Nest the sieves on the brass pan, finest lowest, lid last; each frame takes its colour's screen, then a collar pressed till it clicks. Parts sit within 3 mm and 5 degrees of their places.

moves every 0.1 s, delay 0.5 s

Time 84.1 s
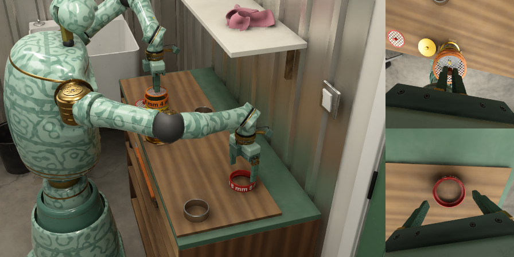C533 R541753570500600500553500415104e482683531 L464715642500600501529501404012e437645707

hold
hold
L500502500499500499500
hold
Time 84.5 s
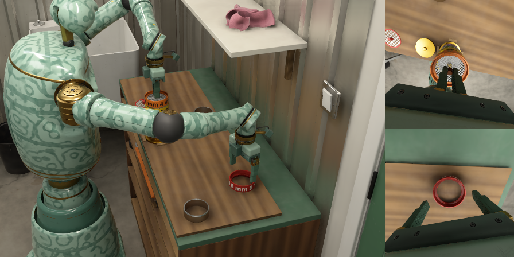C533 R541753570500600500553500415104e482683531 L464721642500600501529501404012e439648707

hold
L500502500500500500514
L500501500
L500500500
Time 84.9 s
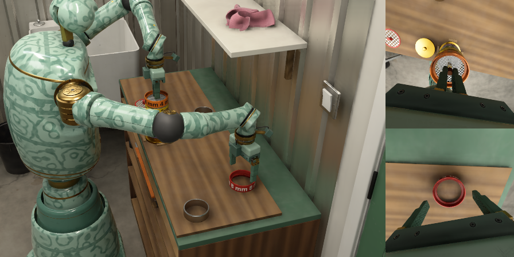C533 R541753570500600500553500415104e482683531 L464721642500600501529501404012e439648707

L499496500
L499490500
L500483502
L500477514
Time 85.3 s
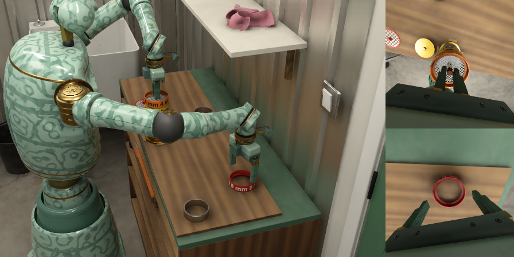C533 R541753570500600500553500415104e482683531 L464721642500600500529500404026e439648708

L499477529500500500540
L498485545500500500540e478502537
L497497555500500500540
L498510557501500500533
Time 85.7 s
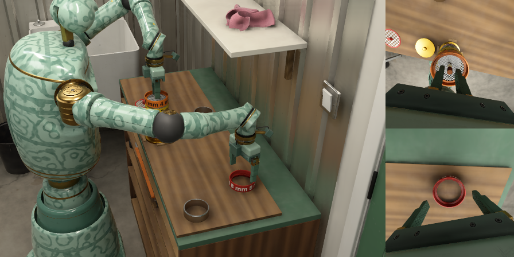C533 R541753570500600500553500415104e482683531 L464719642500600500529500404026e439648708

L500521553
L510532541
L522540529
L536540517
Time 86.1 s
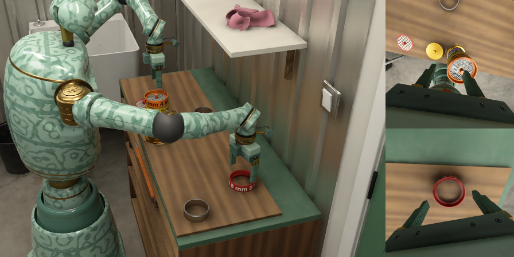C533 R541753570500600500553500415104e482683531 L464712655500600499529499404074e432645717

L544536510
L549532505500500500500
L550531504
L551531504
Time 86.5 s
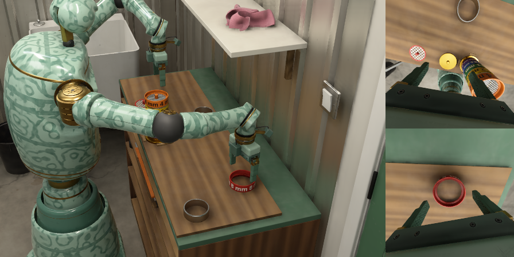C533 R541753570500600500553500415104e482683531 L466721675501600500529499404097e424654732

L549531504
L543528503
L535523502
L524518501
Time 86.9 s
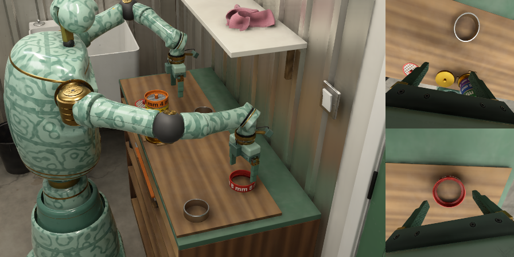C533 R541753570500600500553500415104e482683531 L485736679499600499529500404097e432666729

L515514500
L507509499
L502504499
hold
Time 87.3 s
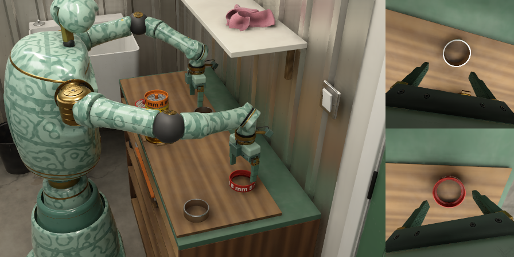C533 R541753570500600500553500415104e482683531 L502746680499600499529500404097e443677719

hold
L500500500
hold
hold
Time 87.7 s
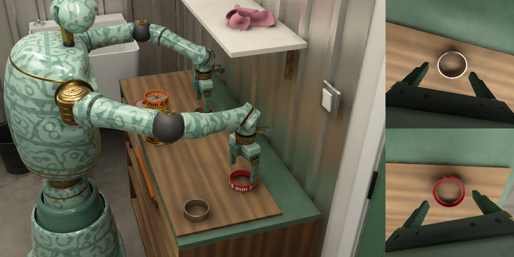C533 R541753570500600500553500415104e482683531 L510752680500600499529499404097e446683713

L501502497
L502505495
L502509496
L501511498
L500514499
L499515499
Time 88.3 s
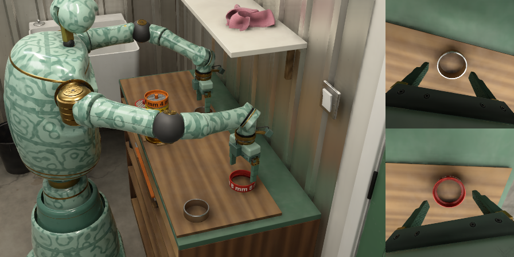C533 R541753570500600500553500415104e482683531 L510753680500600499529499404097e446683713

L499513499
L499509500501500500473
hold
L500499500500500500500
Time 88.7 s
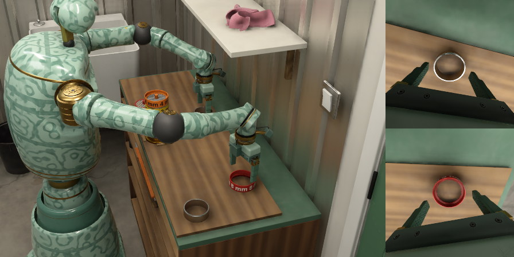C533 R541753570500600500553500415104e482683531 L511756679500600499529499404097e447686711

hold
L499497500
L499490500
L498481500
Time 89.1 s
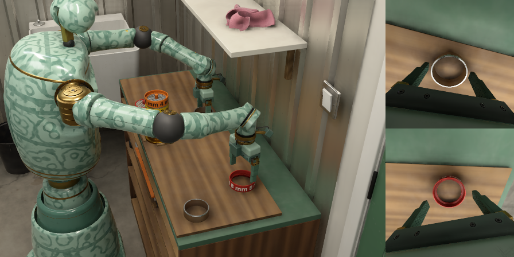C533 R541753570500600500553500415104e482683531 L511762679500600500529500404083e447689710

L490471499
L480464499
L469463499
L462466498
